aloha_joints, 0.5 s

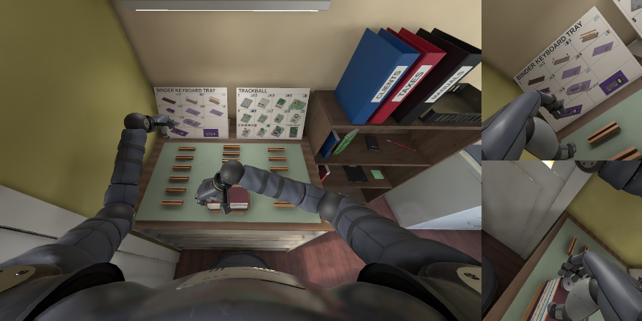R joints 39 11 -72 100 49 -70 -14, 355 110 107, 0 -10 -100, 1 100 -10, 49, tips 15 15 124, 21 78 125, 4 81 126, -12 81 122, -27 81 109. L joints 31 21 -4 79 23 -62 -1, 678 338 171, 18 0 -98, -98 1 -18, 48, tips 15 -15 124, 24 -78 126, 6 -78 126, -10 -40 66, -21 -39 59. Torso joints 865. Base. Head 0 54. Camera 119 0 716, 58 0 -81, 0 -100 0
[0.538, 0.374, -0.066, 1.371, 0.395, -1.079, -0.025, 0.50, 0.015, -0.015, 0.124, 0.024, -0.078, 0.126, 0.006, -0.078, 0.126, -0.010, -0.040, 0.066, -0.021, -0.039, 0.059, 0.685, 0.193, -1.250, 1.750, 0.852, -1.230, -0.250, 0.51, 0.015, 0.015, 0.124, 0.021, 0.078, 0.125, 0.004, 0.081, 0.126, -0.012, 0.081, 0.122, -0.027, 0.081, 0.109, 0.865, 0.000, 0.000, 0.000, 0.001, 0.949]

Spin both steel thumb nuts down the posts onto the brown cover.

[0.539, 0.371, -0.067, 1.371, 0.392, -1.080, -0.022, 0.51, 0.015, -0.014, 0.125, 0.024, -0.078, 0.125, 0.006, -0.078, 0.126, -0.010, -0.040, 0.066, -0.021, -0.038, 0.059, 0.819, 0.115, -1.161, 1.392, 1.042, -1.183, -0.519, 0.50, 0.015, 0.016, 0.124, 0.021, 0.079, 0.125, 0.004, 0.078, 0.125, -0.012, 0.078, 0.122, -0.027, 0.081, 0.109, 0.865, 0.000, 0.000, 0.000, 0.002, 0.949]
